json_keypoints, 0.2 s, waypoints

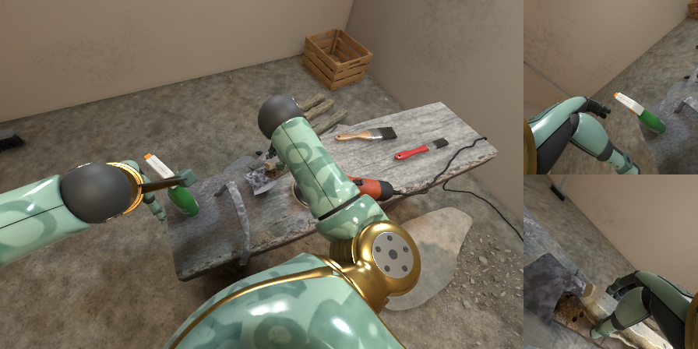R 413 -343 43, -1 8 -100, 98 -18 -2, 39, tips 9 6 107, 21 57 105, 4 59 104. L 375 6 285, 0 0 -100, -100 0 0, 81, tips 13 10 103, 18 -89 104, 3 -90 105. Camera 110 -44 649, 41 -32 -85, -61 -79 0
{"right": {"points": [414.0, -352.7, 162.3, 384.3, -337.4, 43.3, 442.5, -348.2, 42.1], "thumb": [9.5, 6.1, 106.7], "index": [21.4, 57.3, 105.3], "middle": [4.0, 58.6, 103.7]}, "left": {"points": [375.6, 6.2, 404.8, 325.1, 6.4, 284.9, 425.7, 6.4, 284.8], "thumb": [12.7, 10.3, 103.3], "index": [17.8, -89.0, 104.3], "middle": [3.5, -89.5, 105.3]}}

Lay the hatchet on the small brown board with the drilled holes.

{"right": {"points": [414.3, -355.7, 151.2, 391.0, -337.5, 32.8, 434.4, -346.7, 31.2], "thumb": [13.6, 42.9, 101.9], "index": [18.8, 40.7, 99.7], "middle": [4.0, 42.7, 96.7]}, "left": {"points": [375.6, 6.0, 404.8, 325.1, 6.2, 284.9, 425.7, 6.2, 284.7]}}
